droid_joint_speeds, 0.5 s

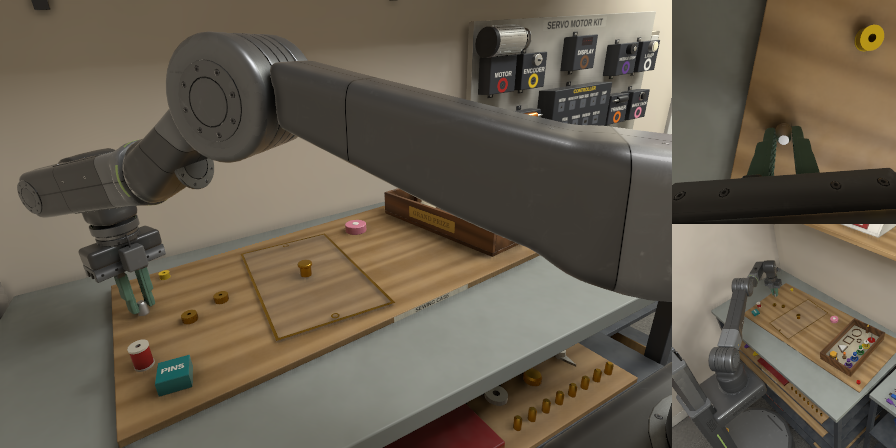R joints -39 83 16 0 81 14, 698 437 35, 0 0 -100, 42 -91 0, 17. Torso joints 522. Base. Camera 27 353 381, 85 -37 -38, -44 -90 -9

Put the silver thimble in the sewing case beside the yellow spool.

[0.02, -0.09, 0.11, 0.00, -0.02, -0.02, 0.89, 0.000, 0.000, 0.000, 0.000]
